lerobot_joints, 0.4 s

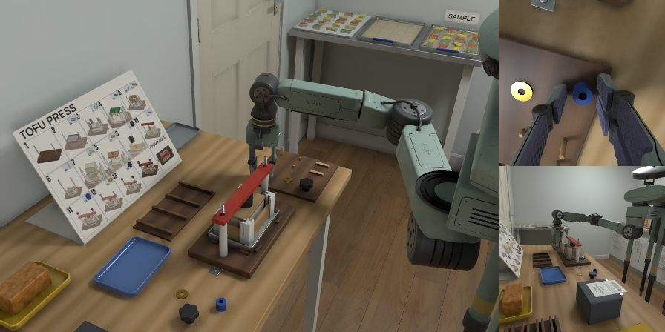R joints 73 98 -86 86 -83 94 -92, 720 -283 33, 0 0 -100, 97 26 0, 36. Torso joints 599. Base. Camera 235 795 802, 37 -76 -54, -89 -45 1
{"j1.pos": 73.1, "j2.pos": 97.7, "j3.pos": -86.2, "j4.pos": 85.8, "j5.pos": -82.6, "j6.pos": 94.4, "j7.pos": -92.0, "grip.pos": 30, "t1.pos": 599.1, "forward.pos": 0.0, "left.pos": 0.0, "turn_left.pos": 0.0}

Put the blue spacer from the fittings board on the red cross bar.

{"j1.pos": 73.1, "j2.pos": 97.5, "j3.pos": -86.4, "j4.pos": 85.8, "j5.pos": -82.8, "j6.pos": 94.2, "j7.pos": -92.5, "grip.pos": 8, "t1.pos": 599.1, "forward.pos": 0.2, "left.pos": 0.2, "turn_left.pos": 0.0}
